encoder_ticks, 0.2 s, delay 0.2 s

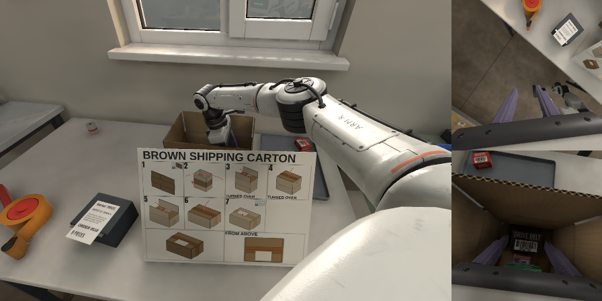R joints 85 30 -109 41 93 -89 -32, 548 -411 63, -25 -23 -94, -68 73 0, 97. L joints 109 60 -81 111 109 -110 -124, 389 280 336, 0 0 -100, 2 -100 0, 49. Torso joints 381. Base. Head -38 40. Camera 137 -52 580, 60 -47 -65, -61 -79 0
3011,2389,805,2513,3106,1033,1685,97,3288,2726,1130,3306,3288,795,640,49,381,0,0,2048,1618,2505

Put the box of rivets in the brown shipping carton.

3133,2440,799,2602,3135,948,1720,93,3290,2725,1131,3306,3289,794,641,49,380,0,0,2048,1619,2505
